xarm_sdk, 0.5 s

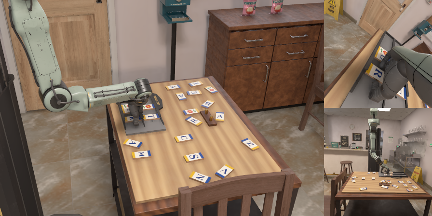R 370 289 25, 0 2 -100, -21 98 2, 32, tips 21 21 130, 22 91 131, 8 53 82, -14 50 74. Base. Camera 470 -1107 944, 2 85 -52, 100 -1 1
arm.set_servo_cartesian([369.9, 288.8, 25.0, 178.9, 0.2, -167.6])
arm.set_gripper_position(233)
arm.move_thumb(21.5, 21.5, 129.9)
arm.move_index(21.5, 90.9, 131.2)
arm.move_middle(8.0, 53.4, 82.5)
arm.move_ring(-13.7, 49.7, 73.7)
base.move(0.0, 0.0, 0.0)

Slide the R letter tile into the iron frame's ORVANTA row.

arm.set_servo_cartesian([369.8, 287.7, 24.2, 179.1, 0.1, -167.6])
arm.set_gripper_position(285)
arm.move_thumb(21.2, 17.4, 132.2)
arm.move_index(19.9, 96.7, 133.7)
arm.move_middle(8.0, 52.4, 88.5)
arm.move_ring(-13.7, 48.3, 79.2)
